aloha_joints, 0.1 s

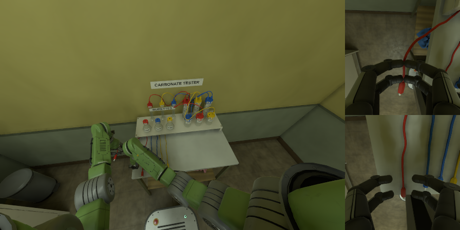R joints -46 23 9 65 140 119 -84, 425 157 37, 0 0 -100, -1 -100 0, 37, tips 19 -26 130, 18 26 131, -18 26 131, -18 -26 131. L joints 15 -6 69 28 144 111 -141, 522 320 79, 0 0 -100, 0 -100 0, 0, tips 18 10 132, 18 -5 132, -18 -6 132, -18 10 132. Torso joints 743. Base. Camera 113 -9 831, 68 -9 -73, -13 -99 0
[0.268, -0.099, 1.211, 0.483, 2.509, 1.940, -2.467, 0.00, 0.018, 0.010, 0.132, 0.018, -0.005, 0.132, -0.018, -0.006, 0.132, -0.018, 0.010, 0.132, -0.798, 0.403, 0.151, 1.129, 2.446, 2.071, -1.467, 0.29, 0.019, -0.026, 0.130, 0.018, 0.026, 0.131, -0.018, 0.026, 0.131, -0.018, -0.026, 0.131, 0.743, 0.000, 0.000, 0.000]

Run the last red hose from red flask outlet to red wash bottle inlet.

[0.268, -0.099, 1.211, 0.483, 2.509, 1.940, -2.467, 0.00, 0.018, 0.002, 0.127, 0.018, 0.006, 0.125, -0.018, 0.006, 0.126, -0.018, -0.001, 0.126, -0.804, 0.408, 0.123, 1.110, 2.477, 2.003, -1.433, 0.23, 0.019, -0.023, 0.130, 0.018, 0.021, 0.131, -0.018, 0.021, 0.131, -0.018, -0.021, 0.131, 0.743, 0.000, 0.000, 0.000]
